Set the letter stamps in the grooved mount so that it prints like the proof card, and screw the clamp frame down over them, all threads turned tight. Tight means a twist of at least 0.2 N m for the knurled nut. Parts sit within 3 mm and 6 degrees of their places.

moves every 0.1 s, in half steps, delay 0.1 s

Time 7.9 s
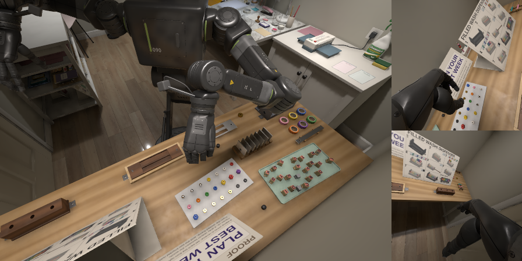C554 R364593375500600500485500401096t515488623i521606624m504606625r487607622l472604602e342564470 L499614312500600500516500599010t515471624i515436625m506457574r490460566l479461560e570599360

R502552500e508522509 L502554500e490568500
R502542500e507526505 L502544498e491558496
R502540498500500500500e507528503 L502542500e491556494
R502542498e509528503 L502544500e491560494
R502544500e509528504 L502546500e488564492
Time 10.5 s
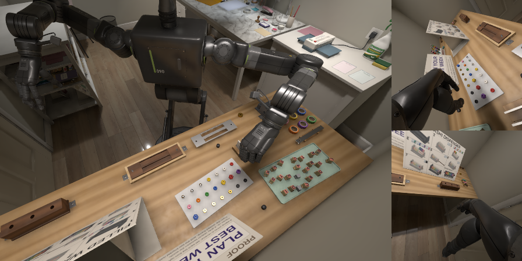C554 R364613375500600500485500401096t515488623i521606624m504606625r487607622l472604602e347576474 L549635322510598481585502553010t515471624i515436625m506457574r490460566l479461560e609599405

L626498520491532497500e498428567
L630500521492530499500
L632502523494528499500
L628504524496522499500
L624508523498518498500
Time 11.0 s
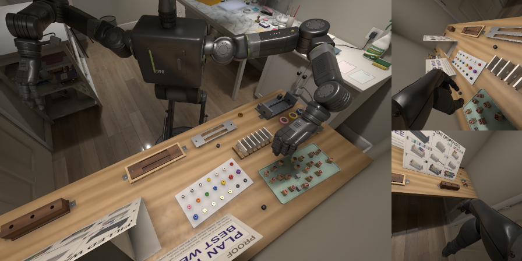C554 R364613375500600500485500401096t515488623i521606624m504606625r487607622l472604602e347576474 L579634327505596472595503530010t515471624i515436625m506457574r490460566l479461560e609581420

L609518519498514498500
L584528513
L548530508
L521520502502502498500
hold
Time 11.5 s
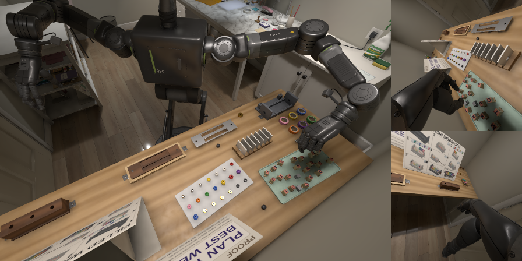C554 R364613375500600500485500401096t515488623i521606624m504606625r487607622l472604602e347576474 L602639332503595469598504521010t515471624i515436625m506457574r490460566l479461560e609583421

hold
hold
hold
hold
L497498496
L495498495
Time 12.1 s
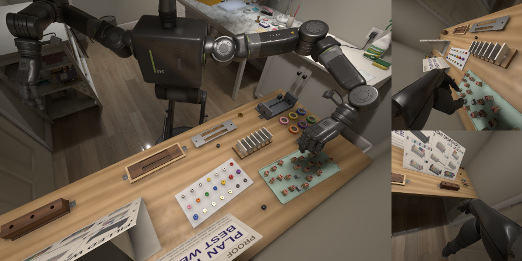C554 R364613375500600500485500401096t515488623i521606624m504606625r487607622l472604602e347576474 L603639332503595470598503520010t515471624i515436625m506457574r490460566l479461560e609583421

hold
hold
hold
L503498493506504501500
L506500489515506503500
L513506479529512505500
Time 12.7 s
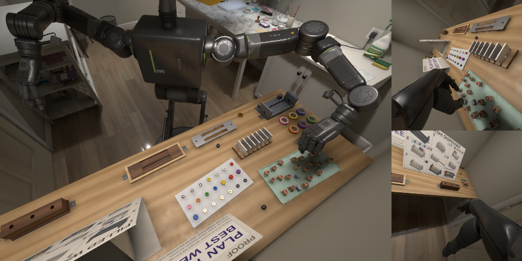C554 R364613375500600500485500401096t515488623i521606624m504606625r487607622l472604602e347576474 L602639331503595470598503519010t515471624i515436625m506457574r490460566l479461560e609583420

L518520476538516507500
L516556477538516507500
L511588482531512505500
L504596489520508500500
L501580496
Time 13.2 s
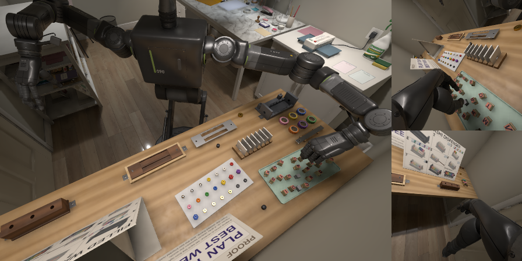C554 R364613375500600500485500401096t515488623i521606624m504606625r487607622l472604602e347576474 L606649328496600495599505510010t515471624i515436625m506457574r490460566l479461560e607604400

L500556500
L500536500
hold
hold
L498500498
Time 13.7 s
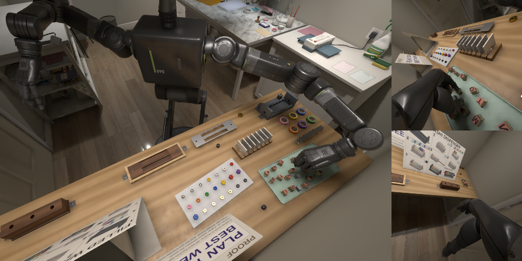C554 R364613375500600500485500401096t515488623i521606624m504606625r487607622l472604602e347576474 L606662328496600499600504508010t515471624i515436625m506457574r490460566l479461560e605610396

hold
hold
L500486498
L500478498
L500480498
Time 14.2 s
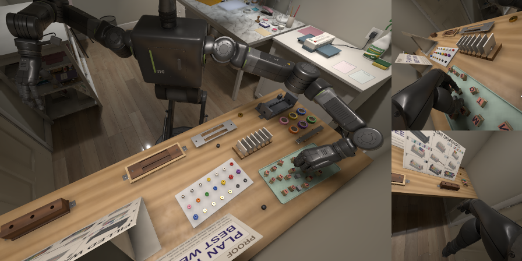C554 R364613375500600500485500401096t515488623i521606624m504606625r487607622l472604602e347576474 L606661328496600499600504508010t515471624i515436625m506457574r490460566l479461560e605609396

L498494498
L498508498
L498516498
L500516500
hold
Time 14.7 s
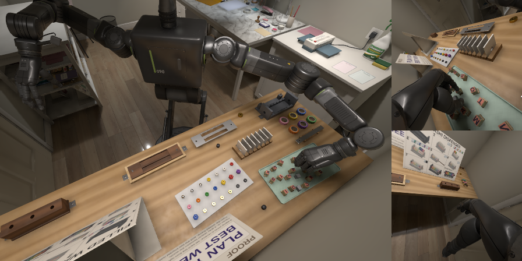C554 R364613375500600500485500401096t515488623i521606624m504606625r487607622l472604602e347576474 L606661328496600499600504508010t515471624i515436625m506457574r490460566l479461560e605609396

hold
hold
L498486498
L498478498
hold
L498496498
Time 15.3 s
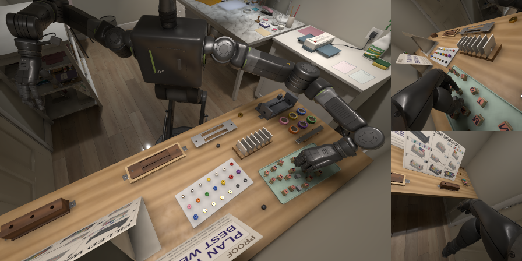C554 R364613375500600500485500401096t515488623i521606624m504606625r487607622l472604602e347576474 L606660328496600499600504508010t515471624i515436625m506457574r490460566l479461560e605609396

L498508498
L500516498
L500514498
hold
L498500498
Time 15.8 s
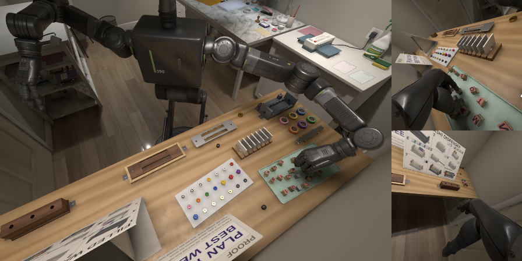C554 R364613375500600500485500401096t515488623i521606624m504606625r487607622l472604602e347576474 L606661328496600499600504508010t515471624i515436625m506457574r490460566l479461560e605610396

hold
hold
L500488498
L500478498
hold
L498494498
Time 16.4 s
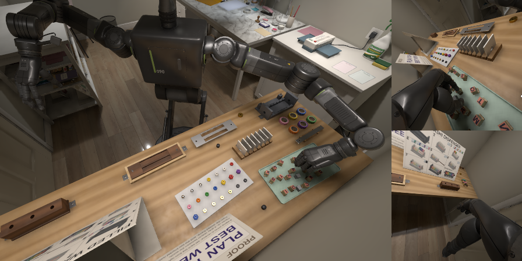C554 R364613375500600500485500401096t515488623i521606624m504606625r487607622l472604602e347576474 L606660327496600499600504508010t515471624i515436625m506457574r490460566l479461560e605609396

L498510498
L498518498
hold
L498506498
hold
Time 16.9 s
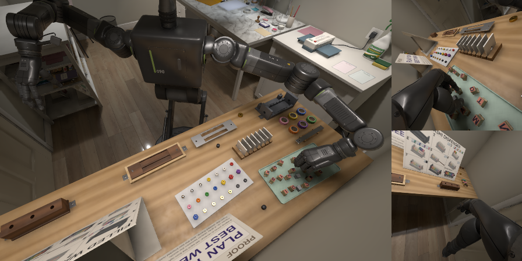C554 R364613375500600500485500401096t515488623i521606624m504606625r487607622l472604602e347576474 L606661328496600499600504508010t515471624i515436625m506457574r490460566l479461560e605610396

hold
hold
L500488500
L498478498
L488468492500498500500
L475470486500496500500
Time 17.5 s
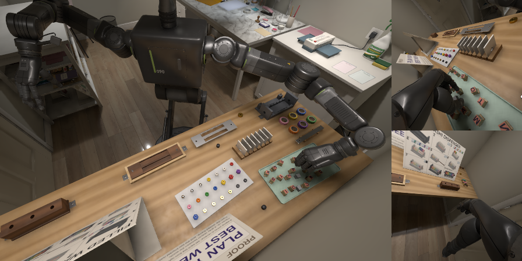C554 R364613375500600500485500401096t515488623i521606624m504606625r487607622l472604602e347576474 L606660327496600499600504508010t515471624i515436625m506457574r490460566l479461560e605609396

L466490482
L462514480500496500500
L473530487502496500500
L486526492
L498514498
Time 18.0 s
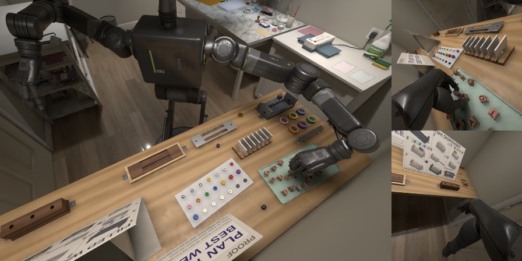C554 R364613375500600500485500401096t515488623i521606624m504606625r487607622l472604602e347576474 L600660324496600500599504511010t515471624i515436625m506457574r490460566l479461560e605610396

hold
L500500500
hold
hold
L500510498498496500500
L500522498498492500500
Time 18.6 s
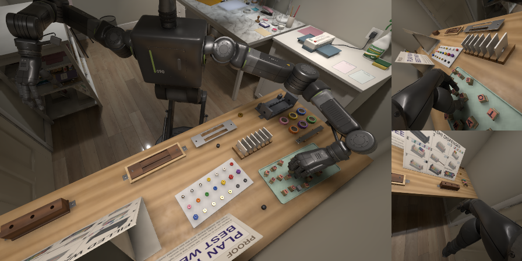C554 R364613375500600500485500401096t515488623i521606624m504606625r487607622l472604602e347576474 L600662324496600500599504512010t515471624i515436625m506457574r490460566l479461560e605610395

L500526500
L498520498
L498510498
hold
hold
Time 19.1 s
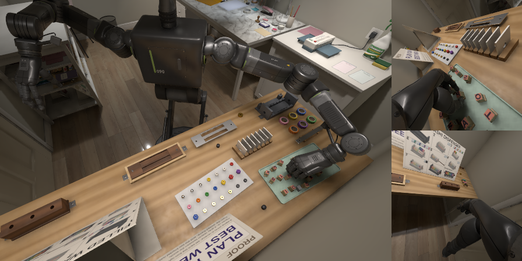C554 R364613375500600500485500401096t515488623i521606624m504606625r487607622l472604602e347576474 L600667324496600499599504515010t515471624i515436625m506457574r490460566l479461560e605611396

hold
Lt500495500i500503500
hold
Li500503500
Lt500496500i500504500
Lt500496500
Lt500499499i500501499
Lt501495498i501505498m500500498r500500498l500499498
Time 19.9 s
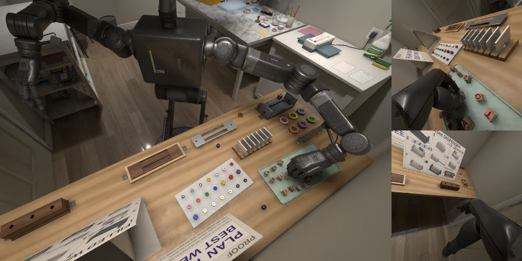C554 R364613375500600500485500401096t515488623i521606624m504606625r487607622l472604602e347576474 L600667324496600499599504515004t515466625i515439626m506457574r490460566l479461560e605611397

Lt501490497i502509497m500500497r500500497l500500497
L498492498t501489497i502510497l501500497
L498480498i501509497m500500497r500500497l501500497
L496458499500498500500i501510497m500500497r500500497
L492434499m500500497l500500498
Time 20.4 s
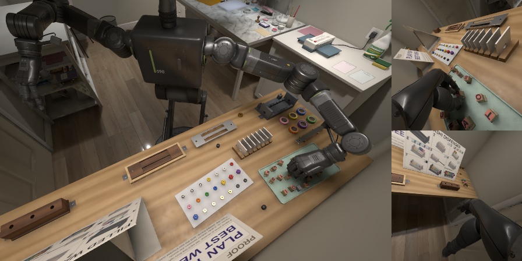C554 R364613375500600500485500401096t515488623i521606624m504606625r487607622l472604602e347576474 L600666324496600499599504515002t515465624i516440625m506457572r490460563l479461557e605611397

L467420500500488498500m500500497r500500497l500500498
L431420498502474498500
L392438499502460498500m500500497r499500497l500499498
L368462501502454498500
L358486503502450498500m500500497r500499498l500499498
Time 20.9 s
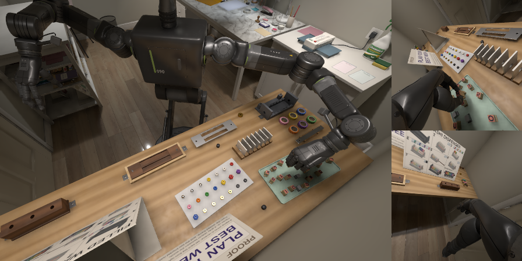C554 R364613375500600500485500401096t515488623i521606624m504606625r487607622l472604602e347576474 L589649324498600499596502529002t515465624i516440625m506456567r491460559l479461554e608600404

L356496501502448498500
L358500499502448498500
L357500497502448498500m500499498r499499499l500499499
L357502497502448498500e489570451
L357500497502448498500e474594425
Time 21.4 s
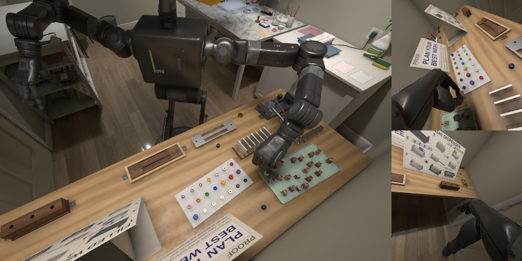C554 R364613375500600500485500401096t515488623i521606624m504606625r487607622l472604602e347576474 L559647325502600501578498562002t515465624i516440625m507456564r491459557l479460552e609596407

L357498497502448500500r500498499
L359498497504446499500
L361498496504446499500
L361498496504446497500
L359498497504448497500
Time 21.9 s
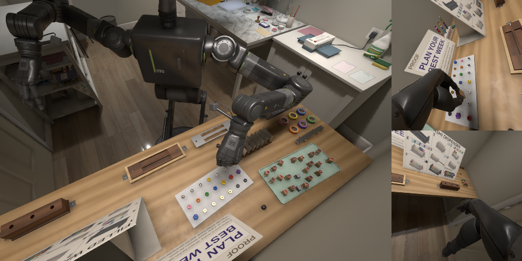C554 R364613375500600500485500401096t515488623i521606624m504606625r487607622l472604602e347576474 L522648325502600505542495591003t515465624i516440625m507455563r490457556l478459551e597620383

L360498499504448497500e347536373
L360500501506448499500e351492384
L362500500506448499500e355452396
L364500500504448499500e356430410
L364498500504448499500e351418427
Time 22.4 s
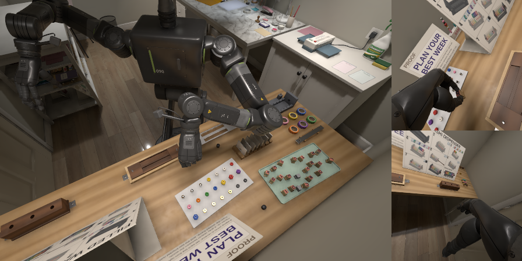C554 R364614375500600500484500401096t515488623i521606624m504606625r487607622l472604602e347576474 L492647325501600509504491600003t515465624i516440625m507455563r490457556l478459551e562625354

L364500502504448501500e348414446
L366504502505450503500e348414466
L380516501503454504500e363428484
L411530500502464502500e394448497
L447538499500478502500e433470502
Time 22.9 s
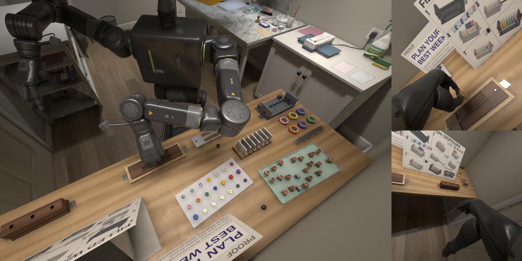C554 R363614375500600500484500401096t515488623i521606624m504606625r487607622l472604602e347576474 L456649325496599512460487591003t515465624i516440625m507455563r490457556l478459551e527606342

L478536500500490502500e468486502
L496524501e492494501
hold
hold
hold
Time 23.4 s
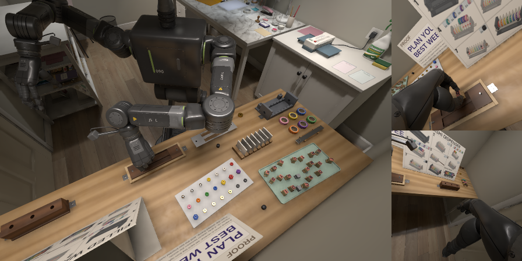C554 R364613375500600500485500401096t515488623i521606624m504606625r487607622l472604602e347576474 L449656325494599512451487586003t515465624i516440625m507455563r490457556l478459551e518602342

hold
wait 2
L504498499
L506498501
hold
hold
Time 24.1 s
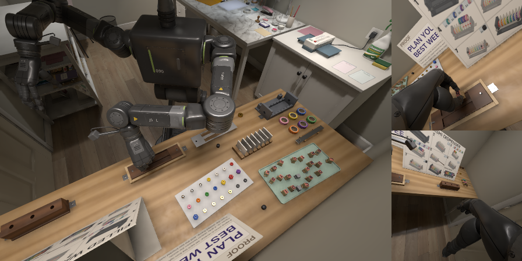C554 R364614375500600500485500401096t515488623i521606624m504606625r487607622l472604602e347576474 L449656325494599512451487586003t515465624i516440625m507455563r490457556l478459551e519602342

hold
L500512502502496500500e490494500
L500524502504492499500e488490500
L500528502e486496500
L502522500e492504501
L502516500
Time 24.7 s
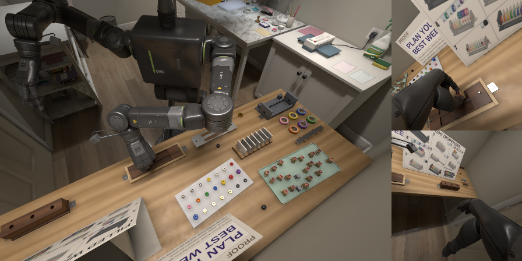C554 R364614375500600500485500401096t515488623i521606624m504606625r487607622l472604602e347576474 L449659325494599513449486585003t515465624i516440625m507455563r490457556l478459551e518601342

L502512500
L502510500
L502508500
L502504498
L502502498496500499500
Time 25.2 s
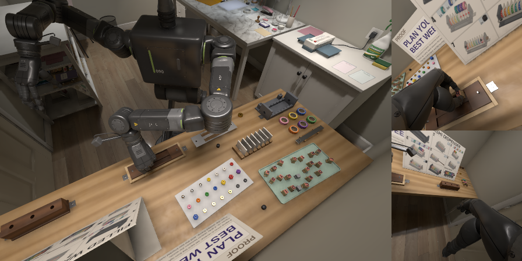C554 R364614375500600500485500401096t515488623i521606624m504606625r487607622l472604602e347576474 L449663325494599514448485584003t515465624i516440625m507455563r490457556l478459551e517603342

L496504503482500491500
L492506510471500483500
L490504510473500485500
hold
hold
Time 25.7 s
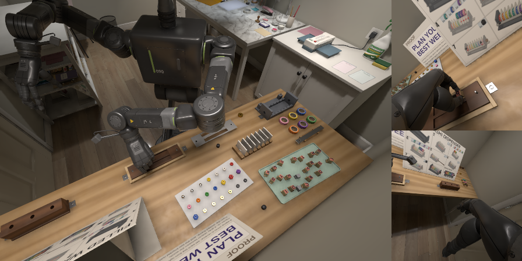C554 R363614375500600500485500401096t515488623i521606624m504606625r487607622l472604602e347576474 L448664326502600499448502585003t515465624i516440625m507455563r490457556l478459551e511603343

hold
hold
Lt501495499i501505499
Lt499500500i500501500
Lt500501500i500499500
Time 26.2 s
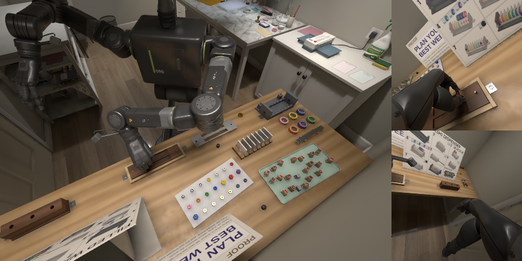C554 R364614375500600500485500401096t515488623i521606624m504606625r487607622l472604602e347576474 L448664326503600498448503585003t515465624i516440625m507455563r490457556l478459551e511602343

Lt500502500i500498500
Li500498500
Lt500502500
Lt500503500m500500501r500501501l500500501
Li499499500m500501505r500502504l500500503
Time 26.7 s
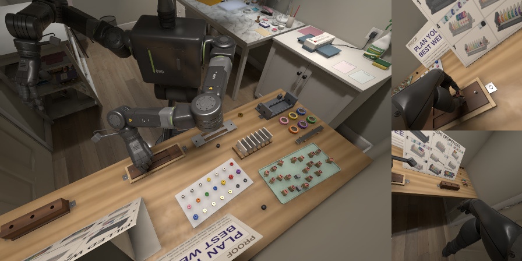C554 R364614375500600500485500401096t515488623i521606624m504606625r487607622l472604602e347576474 L448664326503600498448503585007t515468624i516437625m507455563r490457556l478459551e511602343

Lm500501504r500501503l500501503
Lm500501508r500502506l501502506
L502492500i500499500m500500505r500501504l500501503
L502480500l500500503e498478500
L508458501m500500502r500500502l500500502e500450500
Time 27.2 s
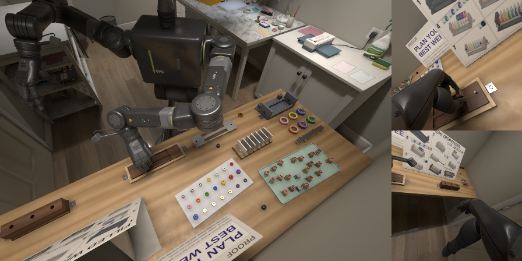C554 R364614375500600500485500401096t515488623i521606624m504606625r487607622l472604602e347576474 L448664326503600498448503585009t515470624i515436625m507457570r490460562l478460556e511602343

L516434501500498500500m499500502r500500502e506416501
L545424502500496500500r500500502e532408498
L584428503500490500500m500500502r500500502l501500501e567408498
L621450505500486500500e599436497
Re503496504 L641472505500484500500e620470499
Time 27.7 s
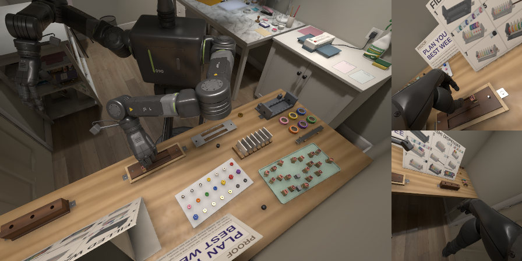C554 R363614375500600500485500401096t515488623i521606624m504606625r487607622l472604602e347576474 L455651326503600498446503584010t515470624i515435626m506457573r490460565l478460559e517586343

L646492508502484500500
L645496506502484500500l500501501
L645502506502484498500
L645500506500484498500e630498532
L645500506500484500500e630498546
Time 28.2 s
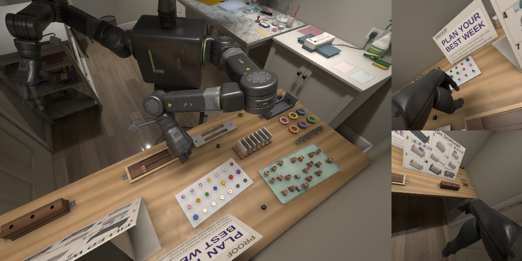C554 R364614375500600500485500401096t515488623i521606624m504606625r487607622l472604602e347576474 L489647328503600498435503576010t515470624i515435626m507457574r490460566l479461560e547582345

L643498507500484500500e630498558
L643498507500484500500
L643500507500484498500
L643500507500484498500
L645500506500484498500
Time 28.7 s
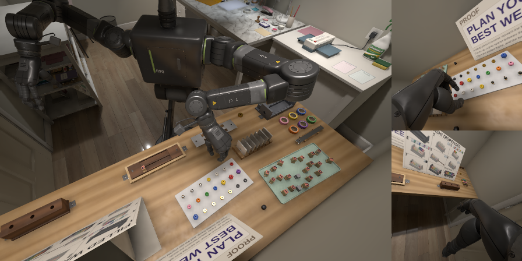C554 R364614375500600500485500401096t515488623i521606624m504606625r487607622l472604602e347576474 L523647330502600498426503567010t515470624i515435626m507457574r490460566l479461560e578583359

L645500506500482500500e600522614
L643500507500482500500
L641498505500484500500
L641500505500484498500
L643500505500484498500
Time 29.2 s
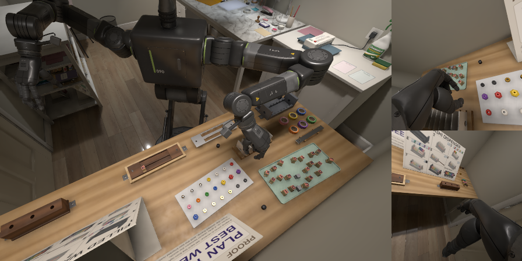C554 R364613375500600500485500401096t515488623i521606624m504606625r487607622l472604602e347576474 L557647331502600498417503556010t515470624i515435626m507457574r490460566l479461560e602590387

L643500507500484498500
L643500507500484500500
L641500505500484498500
L643500503500484498500
L641498503500484498500e502530559
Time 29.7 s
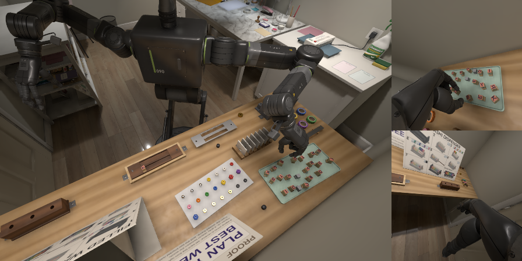C554 R364613375500600500485500401096t515488623i521606624m504606625r487607622l472604602e347576474 L591647333503600499411503545010t515470624i515435626m507457574r490460566l479461560e610600412

L641498505500484500500
L639500506498484500500
L639510506498484498500
L635524504500484498500
L616542502500486498500
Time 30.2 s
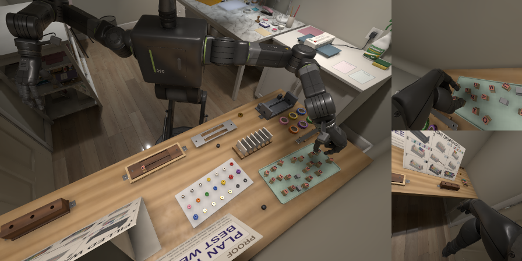C554 R364613375500600500485500401096t515488623i521606624m504606625r487607622l472604602e347576474 L625648335502600499406503533010t515470624i515435626m507457574r490460566l479461560e610605422

L583556499500490498500
L546558498e499504494
L520546496
L503528495
hold
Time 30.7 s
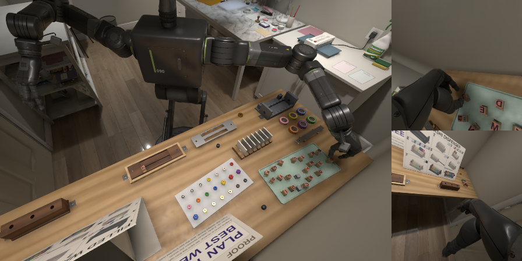C554 R364613375500600500485500401096t515488623i521606624m504606625r487607622l472604602e347576474 L644660336503600500404503526010t515470624i515435626m507457574r490460566l479461560e610605422

hold
L498500498
hold
L498502498
L498510498500502500500
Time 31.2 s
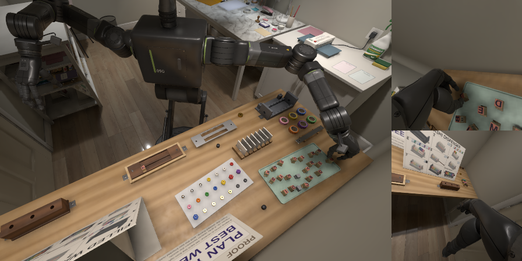C554 R364613375500600500485500401096t515488623i521606624m504606625r487607622l472604602e347576474 L644662336503600499404504526010t515470624i515435626m507457574r490460566l479461560e610605421

L497522496500506500500
L497526496
L498520498
L498510498
hold
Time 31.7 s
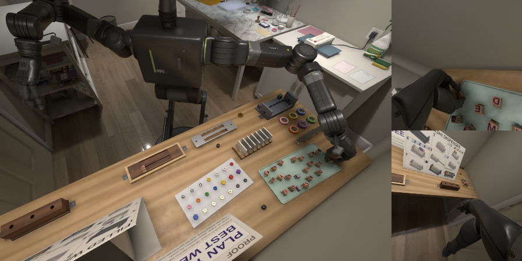C554 R364613375500600500485500401096t515488623i521606624m504606625r487607622l472604602e347576474 L644666336503600499404503529010t515470624i515435626m507457574r490460566l479461560e610605421

hold
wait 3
L495498497
hold
hold
hold
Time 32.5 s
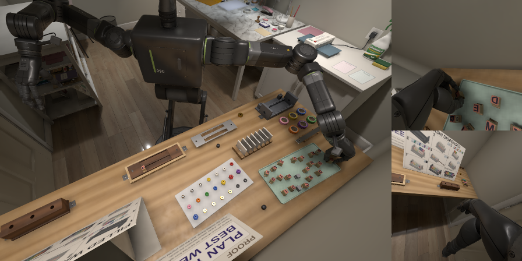C554 R364613375500600500485500401096t515488623i521606624m504606625r487607622l472604602e347576474 L643667336503600499404503529010t515470624i515435626m507457574r490460566l479461560e610604421

Lt500498500i500503500
Lt500495500i500505500
Li500506500
Lt500496500i500506500
Lt501500500i500502500
Lt501495498i501506498l500499499
Lt501491497i502509496m500500497r500500497l501500497
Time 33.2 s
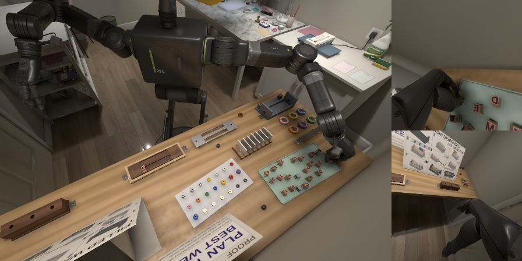C554 R364613375500600500485500401096t515488623i521606624m504606625r487607622l472604602e347576474 L643667336503600499404504529004t515467625i515440626m507457574r490460566l479461560e610604421

Lt501488496i502511496
L498498498m500500497r500500497l501500497
L498486498m500500497r500500497l501500497
L498470498m500500497
L494444499500502498500m500500497r500500497l500500498
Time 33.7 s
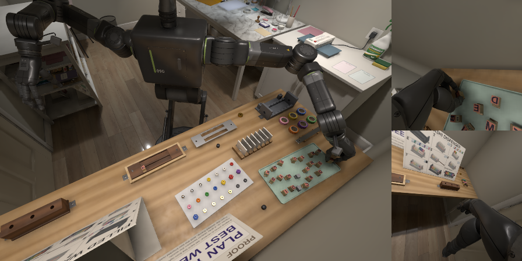C554 R364613375500600500485500401096t515488623i521606624m504606625r487607622l472604602e347576474 L643665336503600499404504529002t515466624i516441625m507457570r490460562l479461556e610604421

L481424497500510498500m500500497r500500497l500500498
L446418495500530498500
L410426494500552498500m500500497r500499497l500499498e496524545
L379452495500570498500
L365474494498578498500m500500497
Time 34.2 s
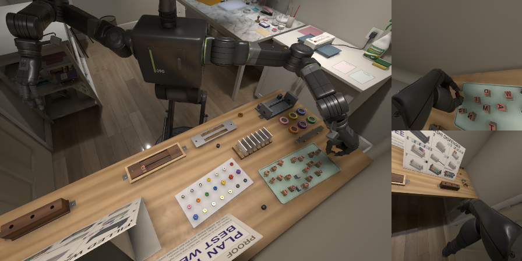C554 R364613375500600500484500401096t515488623i521606624m504606625r487607622l472604602e347576474 L632649335505600497413505550002t515466624i516441625m507456566r490460558l479460553e610606427

L359494493498582498500e493516542
L358498491498584498500m500499498r499499499l500499499e494516534
L358500491498584498500e496512521
L358500491496584501500e498502511
L359504493496582503500r500498499l500499499e500500498
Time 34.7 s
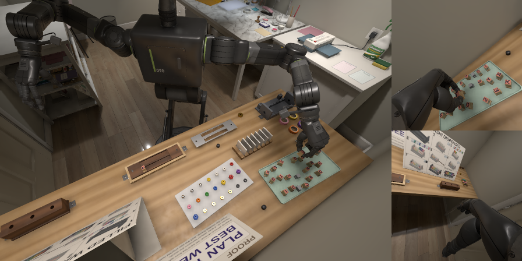C554 R364613375500600500484500401096t515488623i521606624m504606625r487607622l472604602e347575474 L603647334504600493457508590003t515466624i516441625m507456563r490458556l478459551e609610435

L359500493496584503500e504490489
L359500493496584503500e505486471
L359500493496584503500e506482456
L358500491496582503500e505478436
L360502490498582502500e506470422
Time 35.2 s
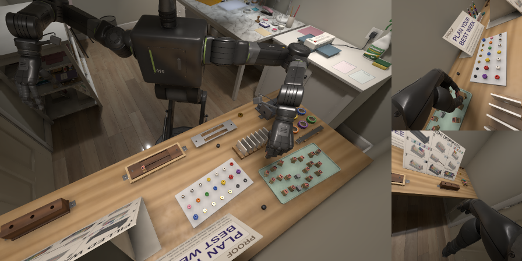C554 R364613375500600500484500401096t515488623i521606624m504606625r487607622l472604602e347576474 L566647332497599489530511595003t515466624i516441625m507455563r490457556l478458551e610608431

L358500489498584502500
L360502490499584504500
L360500490497584507500
L360502490499582506500
L358502489499582504500
